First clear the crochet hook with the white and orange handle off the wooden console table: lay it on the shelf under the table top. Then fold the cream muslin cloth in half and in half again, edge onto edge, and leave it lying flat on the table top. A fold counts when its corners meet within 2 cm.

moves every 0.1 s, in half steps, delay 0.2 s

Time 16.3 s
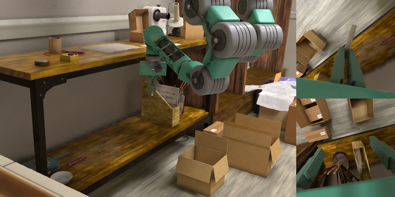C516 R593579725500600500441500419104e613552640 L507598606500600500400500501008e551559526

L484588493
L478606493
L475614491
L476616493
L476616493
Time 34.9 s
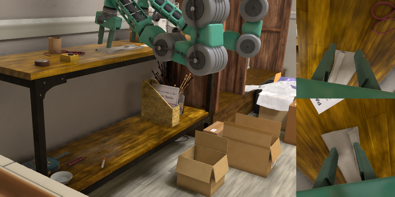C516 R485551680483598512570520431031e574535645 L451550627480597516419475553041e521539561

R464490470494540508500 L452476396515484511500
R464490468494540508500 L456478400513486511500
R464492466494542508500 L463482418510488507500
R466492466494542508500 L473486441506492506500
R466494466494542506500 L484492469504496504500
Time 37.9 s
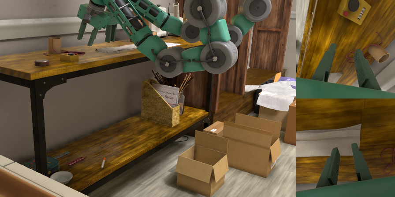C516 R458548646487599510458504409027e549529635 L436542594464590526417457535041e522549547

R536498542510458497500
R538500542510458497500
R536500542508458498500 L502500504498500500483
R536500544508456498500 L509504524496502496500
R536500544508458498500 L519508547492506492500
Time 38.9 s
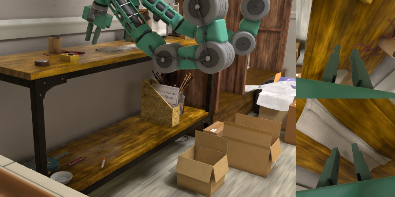C516 R475549666482598512528516405027e566534641 L441545606472594520416466542024e520546552

R540510538497458486500 L532516574487512487500
R540510538497458486500 L532516572487510487500
R540512538497458486500 L532518570487510487500
R540512536497460486500 L534520566487510485500
R538510534497462486500 L533524562487512483500
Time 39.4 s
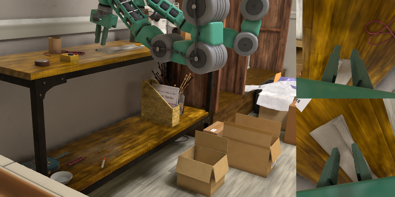C516 R485551675489599506560511420027e572531645 L449549623483598512417480553024e518539561

R530508528497468490500 L531522552487510485500
R521506523498476492500e504494508 L524518543491508486500
R513504511 L515510523494504492500
R504500504500496498500 L507506510
R500500498 L502500500500500500500
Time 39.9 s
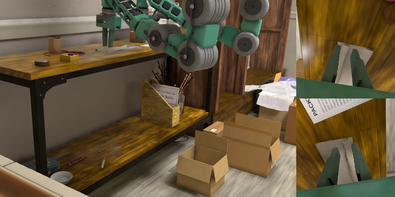C516 R492553682497600502579503439027e575526648 L456553636496600503420495560024e516531570

L500500498
hold
R500506502 L498506500
R502516504502500500500 L496514498e502506498
R504526504 L496522496e504508494
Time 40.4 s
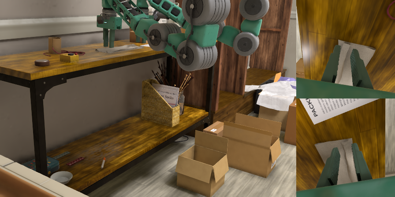C516 R493553682497600502579503439027e575527648 L457554637497600502420496560024e515530571

R502528500 L498526496e503508490
R500524500 L500524500
R498518500 L500520502
R500514502500500500506 L500514502
R500512500 L500510500
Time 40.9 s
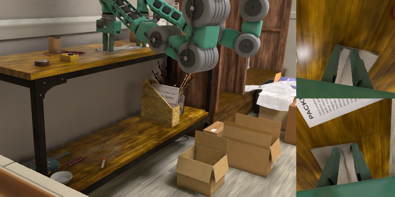C516 R493559682497600503580504440027e575531648 L456559636497600502420496560024e516532570

R500508500500500500513 L500508500500500500504
R498506502
R496506504500500498519 L500508500500500500508
R494506504498500498500 L500508500500500498500
R496506504 L500506500
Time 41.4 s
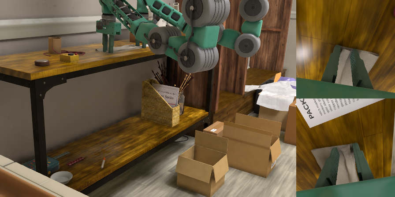C516 R492559683497600503580504440034e575532648 L456560637497600502420496560023e516533570

R498508502 L498506500
R498508502 L500508500
hold
hold
hold
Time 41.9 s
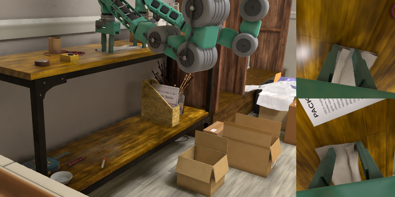C516 R491559684498600501580502440046e573530649 L455559637497600502420496560031e515532570

R502508500500500498500
R502510500498500496505
hold
hold
hold
hold
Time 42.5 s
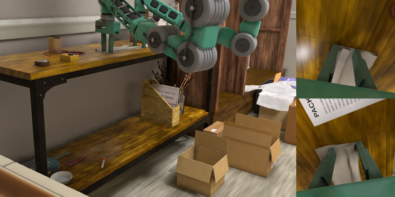C516 R491559684499600501580501439046e573529649 L455559637498600502420497560031e515532570

hold
R504510498500500498506
R502510500
R500510500500500498507 L502508498
R498510502
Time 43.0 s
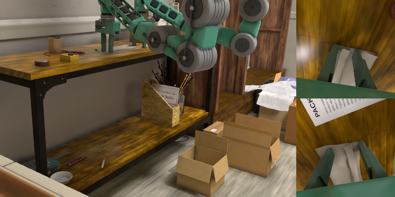C516 R491558684499600501580501439056e573529649 L455559637498600502420497560031e515532570

R498510502
R498510502
R498508502
R498508502
hold
